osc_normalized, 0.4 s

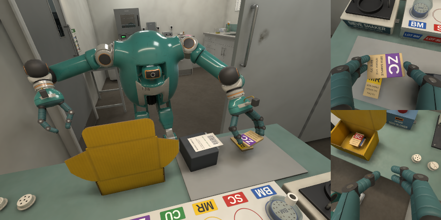R 464 -392 177, 52 23 -82, 42 -91 1, 23, tips 0 -21 145, 12 19 147, -12 19 147. L 629 286 117, 56 16 -81, 19 -98 -6, 77, tips 0 48 146, 12 -43 147, -12 -49 146. Base. Camera 1003 -90 504, -85 15 -51, 21 98 -5

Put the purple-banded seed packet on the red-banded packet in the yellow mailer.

[0.000, 0.000, 0.000, 0.000, 0.000, 0.000, 0.62, 0.000, 0.000, 0.000, 0.000, 0.000, 0.000, 0.000, 0.000, 0.000, -0.140, -0.587, 0.094, -0.004, 0.005, -0.099, 0.01, 0.000, 0.000, 0.000, 0.000, 0.000, 0.000, 0.000, 0.000, 0.000, 0.000, 0.000, 0.000]
